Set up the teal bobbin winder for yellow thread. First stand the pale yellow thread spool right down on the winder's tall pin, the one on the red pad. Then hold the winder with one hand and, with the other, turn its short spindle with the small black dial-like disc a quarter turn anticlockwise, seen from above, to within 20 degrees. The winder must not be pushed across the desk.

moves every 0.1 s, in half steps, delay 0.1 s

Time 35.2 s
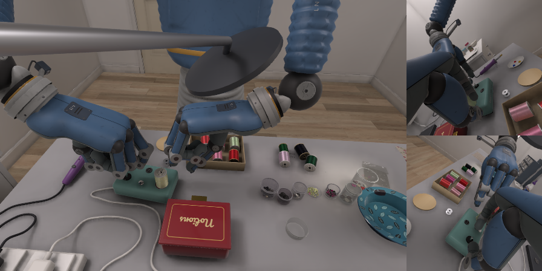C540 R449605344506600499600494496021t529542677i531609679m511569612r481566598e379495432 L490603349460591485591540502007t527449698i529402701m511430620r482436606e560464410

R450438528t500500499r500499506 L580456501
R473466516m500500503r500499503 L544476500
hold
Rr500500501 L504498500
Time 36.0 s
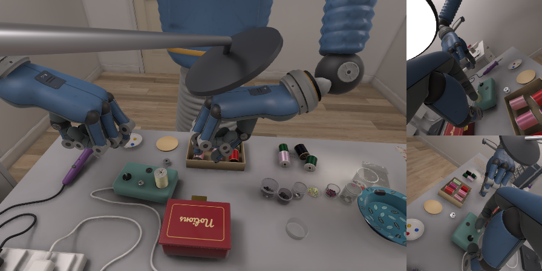C540 R440594348506600499600493496024t529540676i530610679m511570620r482565606e370487438 L504595349460591486591541502007t527449698i529402700m511430620r482436606e568457410

R502496504 L504496504
hold
hold
L502496504
hold
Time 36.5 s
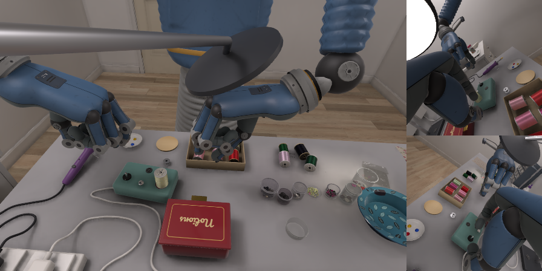C540 R440593349506600499600494496024t529540676i530610679m511570620r482565606e370487438 L504595349460591486591540502007t527449698i529402700m511430620r482436606e568456410

hold
hold
hold
hold
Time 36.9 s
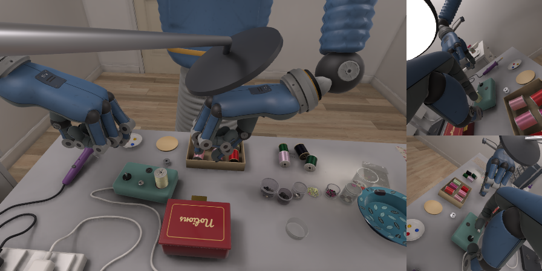C540 R440593349506600499600494496024t529540676i530610679m511570620r482565606e370487438 L504595349460591486591541502007t527449698i529402700m511430620r482436606e568456410

hold
hold
hold
hold
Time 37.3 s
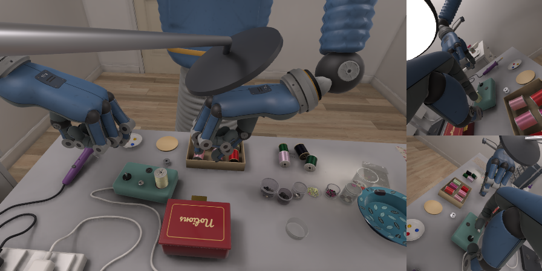C540 R440593349506600499600494496024t529540676i530610679m511570620r482565606e370487438 L504595349460591486591540502007t527449698i529402700m511430620r482436606e568456410

done
